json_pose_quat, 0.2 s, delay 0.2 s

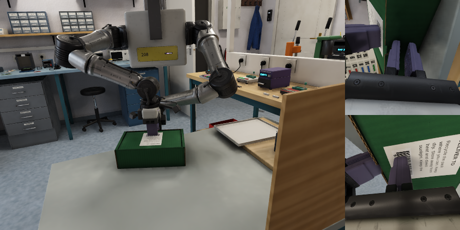R 486 -18 85, 3 0 -100, 100 -1 3, 0. L 427 -18 52, 91 -2 -42, -42 1 -91, 13. Camera 1248 67 429, -94 -1 -34, 1 100 -5
{"right": {"position": [0.486, -0.018, 0.085], "rotation": [0.011, 0.712, 0.702, 0.010], "gripper": 0.000}, "left": {"position": [0.427, -0.018, 0.052], "rotation": [0.377, -0.590, 0.603, -0.383], "gripper": 0.013}}

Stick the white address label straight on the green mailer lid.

{"right": {"position": [0.466, -0.018, 0.075], "rotation": [-0.001, 0.712, 0.702, 0.000]}, "left": {"position": [0.429, -0.018, 0.051], "rotation": [0.377, -0.590, 0.603, -0.382]}}
